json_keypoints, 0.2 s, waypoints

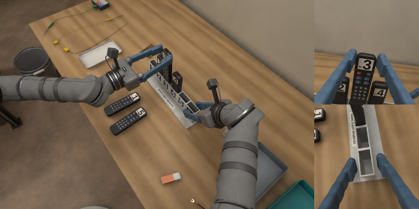R 721 -41 63, 14 63 -76, 98 -21 0, 41. L 727 117 223, 98 -21 4, -21 -98 1, 40. Camera 354 -233 736, 37 38 -85, 70 -71 -2
{"right": {"points": [704.4, -116.2, 154.9, 691.3, -34.2, 63.2, 750.8, -47.0, 63.3]}, "left": {"points": [609.5, 142.3, 218.1, 720.3, 87.5, 222.9, 733.1, 146.5, 222.3]}}

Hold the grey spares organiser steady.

{"right": {"points": [705.3, -115.7, 154.2, 710.9, -38.4, 61.9, 731.2, -42.6, 62.0]}, "left": {"points": [616.1, 142.4, 218.3, 727.5, 91.3, 222.3, 738.7, 140.6, 222.1]}}
